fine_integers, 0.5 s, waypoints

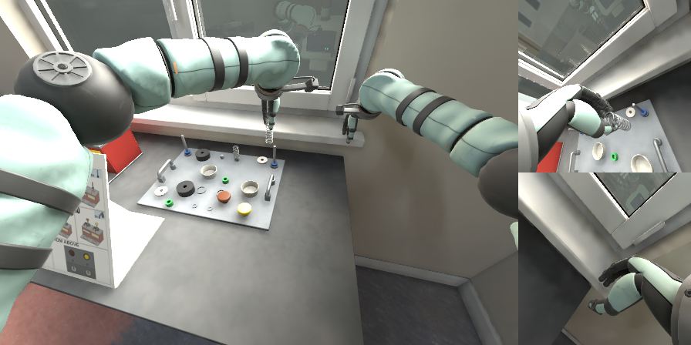R 766 -210 143, 0 1 -100, 100 -9 0, 34, tips 12 16 104, 20 63 105, 6 62 105. L 689 33 222, 0 0 -100, -96 -28 0, 15, tips 13 -25 105, 20 -52 106, 6 -52 105. Base. Head 6 30. Camera 193 4 487, 74 9 -67, 10 -99 -3
76603,-20974,14335,-23172,-21075,-111,3403,1245,1602,10414,1977,6287,10532,571,6243,10530,68946,3285,22216,25132,-18802,69,1452,1325,-2500,10466,1991,-5190,10562,573,-5234,10518,0,0,0,1034,5248

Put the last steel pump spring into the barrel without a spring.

76563,-20822,14452,-23204,-21089,-79,3416,1257,1579,10415,1974,6292,10530,568,6249,10526,68906,3514,22244,25115,-18797,97,23,1465,-3994,9985,1795,-4273,10261,526,-4677,10336,-26,4887,2618,1039,5249
